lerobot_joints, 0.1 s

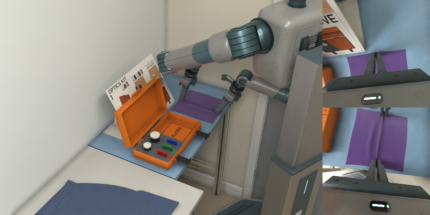R joints -7 4 -32 110 -4 -75 5, 436 -16 17, 41 21 -89, 45 -89 0, 8. L joints 58 15 -98 73 47 -68 99, 637 80 16, 23 12 -97, 45 -89 0, 7. Torso joints 942. Base. Camera -927 1266 1337, 68 -45 -58, -56 -83 0
{"right_j1.pos": -7.2, "right_j2.pos": 3.5, "right_j3.pos": -32.1, "right_j4.pos": 110.0, "right_j5.pos": -3.5, "right_j6.pos": -74.5, "right_j7.pos": 5.4, "right_grip.pos": 7, "left_j1.pos": 58.3, "left_j2.pos": 14.7, "left_j3.pos": -98.4, "left_j4.pos": 73.2, "left_j5.pos": 47.1, "left_j6.pos": -68.5, "left_j7.pos": 99.3, "left_grip.pos": 6, "t1.pos": 942.5, "forward.pos": 0.0, "left.pos": 0.0, "turn_left.pos": 0.0}

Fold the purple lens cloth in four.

{"right_j1.pos": -7.1, "right_j2.pos": 3.5, "right_j3.pos": -32.1, "right_j4.pos": 109.5, "right_j5.pos": -3.5, "right_j6.pos": -74.5, "right_j7.pos": 5.4, "right_grip.pos": 7, "left_j1.pos": 58.1, "left_j2.pos": 14.6, "left_j3.pos": -98.5, "left_j4.pos": 72.7, "left_j5.pos": 47.1, "left_j6.pos": -68.1, "left_j7.pos": 99.2, "left_grip.pos": 7, "t1.pos": 941.8, "forward.pos": 0.0, "left.pos": 0.0, "turn_left.pos": 0.0}
